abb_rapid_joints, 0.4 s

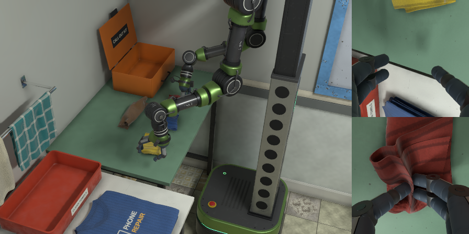R joints -24 -4 80 40 -64 99, 383 -20 17, 0 -1 -100, 1 -100 1, 0, tips 0 -7 142, 12 10 144, -12 10 144. L joints 50 0 89 -10 -98 -50, 364 511 92, 46 0 -89, -89 0 -46, 59, tips 0 38 145, 12 -37 147, -12 -38 147. Torso joints 799. Base. Camera -241 1843 1401, 27 -75 -60, -94 -35 1
T_ROB_R: MoveAbsJ [-23.5,-4.5,79.9,40.4,-64.2,98.6], vmax, fine, tool0;
T_ROB_R: g_MoveTo 0.5;
T_ROB_R: Set_thumb [0.0,-7.5,142.0];
T_ROB_R: Set_index [11.5,9.9,144.3];
T_ROB_R: Set_middle [-11.5,10.3,144.5];
T_ROB_L: MoveAbsJ [49.8,-0.2,89.5,-9.8,-97.6,-50.2], vmax, fine, tool0;
T_ROB_L: g_MoveTo 58.8;
T_ROB_L: Set_thumb [0.0,38.5,145.4];
T_ROB_L: Set_index [11.5,-37.4,146.7];
T_ROB_L: Set_middle [-11.5,-37.5,146.7];
Set_torso [799.2];
Set_base [0.0,0.0,0.0];

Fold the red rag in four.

T_ROB_R: MoveAbsJ [-23.4,-4.7,81.1,40.0,-65.0,99.3], vmax, fine, tool0;
T_ROB_R: g_MoveTo 0.0;
T_ROB_R: Set_thumb [0.0,-0.9,139.7];
T_ROB_R: Set_index [11.5,2.9,142.3];
T_ROB_R: Set_middle [-11.5,3.0,142.3];
T_ROB_L: g_MoveTo 59.1;
T_ROB_L: Set_thumb [0.0,38.8,145.4];
T_ROB_L: Set_index [11.5,-37.6,146.8];
T_ROB_L: Set_middle [-11.5,-38.1,146.7];
Set_base [0.0,-0.1,0.0];
